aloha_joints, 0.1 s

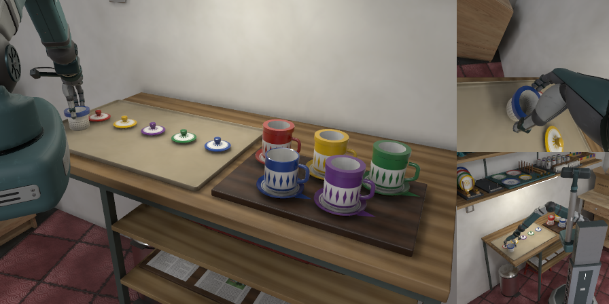R joints -77 57 81 4 0, 199 668 69, 0 0 -100, 23 97 0, 88, tips 15 -5 124, 21 98 126, 4 99 125. Torso joints 734. Base. Camera 162 -597 484, 37 82 -44, 91 -41 0
[-1.344, 1.003, 1.416, 0.078, 0.003, 0.92, 0.015, -0.005, 0.124, 0.021, 0.098, 0.126, 0.004, 0.099, 0.125, 0.734, 0.000, 0.000, 0.000]

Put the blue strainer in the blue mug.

[-1.344, 1.009, 1.415, 0.071, 0.003, 0.92, 0.015, -0.005, 0.124, 0.021, 0.098, 0.126, 0.004, 0.099, 0.125, 0.734, 0.000, 0.000, 0.000]
